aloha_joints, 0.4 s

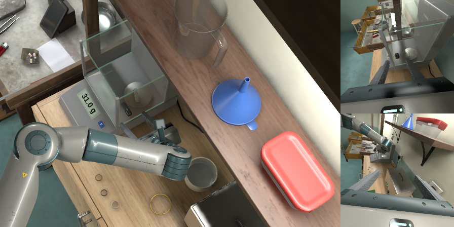R joints 52 28 -23 125 -109 77 -2, 606 -38 400, 45 81 -38, 89 -43 14, 128. L joints 94 47 -106 86 -126 107 126, 674 547 210, 2 76 -65, 100 -3 0, 60. Torso joints 726. Camera 340 70 1720, 27 27 -92, 84 -53 9
[1.644, 0.817, -1.856, 1.509, -2.199, 1.874, 2.193, 0.47, 0.913, 0.492, -0.408, 2.185, -1.908, 1.337, -0.035, 1.00, 0.726]

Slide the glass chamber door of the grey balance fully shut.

[1.788, 0.888, -1.902, 1.804, -2.114, 1.819, 2.138, 0.58, 0.916, 0.491, -0.407, 2.185, -1.906, 1.340, -0.032, 1.00, 0.724]
